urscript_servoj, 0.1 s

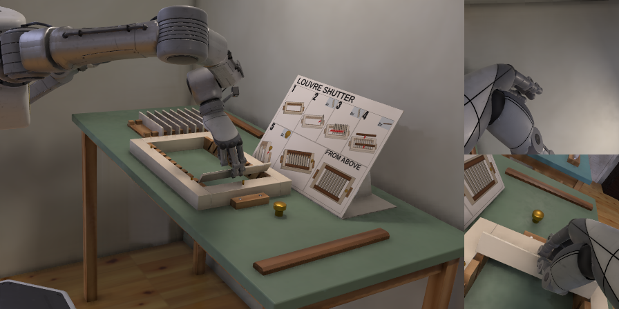R joints 90 74 -101 106 -108 88 -27, 562 -394 67, 22 6 -97, -12 -99 -9, 0, tips 22 66 121, 26 78 136, 6 77 137, -11 43 72. L joints -5 31 13 127 -114 11 -89, 517 283 298, 47 -69 56, -85 -52 8, 104, tips 9 10 133, 25 -112 135, 6 -113 135, -11 -113 131. Torso joints 614. Base. Camera -189 -1518 577, 52 79 -33, 84 -53 8
servoj([1.5730, 1.2985, -1.7633, 1.8497, -1.8830, 1.5334, -0.4678]) # right
rq_move(255) # right
set_thumb([0.022, 0.066, 0.121]) # right
set_index([0.026, 0.078, 0.136]) # right
set_middle([0.006, 0.077, 0.137]) # right
set_ring([-0.011, 0.043, 0.072]) # right
servoj([-0.0862, 0.5423, 0.2244, 2.2243, -1.9898, 0.1856, -1.5610]) # left
rq_move(0) # left
set_thumb([0.009, 0.010, 0.133]) # left
set_index([0.025, -0.112, 0.135]) # left
set_middle([0.006, -0.113, 0.135]) # left
set_ring([-0.011, -0.113, 0.131]) # left
set_torso([0.614])
set_base([0.000, 0.000, 0.0000])

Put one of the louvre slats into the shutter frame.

servoj([1.5661, 1.2899, -1.7640, 1.8563, -1.8855, 1.5333, -0.4546]) # right
set_thumb([0.027, 0.084, 0.105]) # right
set_index([0.024, 0.064, 0.133]) # right
set_middle([0.006, 0.065, 0.133]) # right
servoj([-0.0862, 0.5432, 0.2238, 2.2236, -1.9894, 0.1846, -1.5610]) # left
set_base([0.000, 0.000, 0.0001])
